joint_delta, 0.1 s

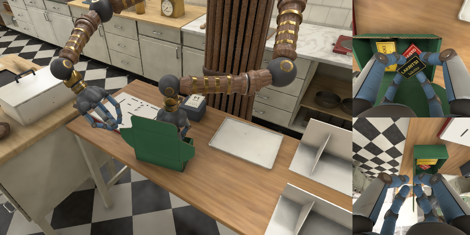R joints 51 76 -97 69 118 -71 -129, 776 -279 216, -3 61 -79, -74 52 43, 20, tips 0 -20 179, 20 0 179, 0 19 179, -20 0 179. L joints 14 57 -83 81 57 -91 24, 673 -67 106, 0 0 -100, -76 65 0, 64, tips 0 40 179, 29 -1 178, 0 -44 179, -32 -1 178. Torso joints 518. Base. Camera 1333 276 863, -69 -33 -65, -41 91 -3

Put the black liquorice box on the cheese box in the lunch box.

Ri500500500m500500500r500500500 L498494498489494509494485t500484494i492499497m500522492r510500496 B500500500
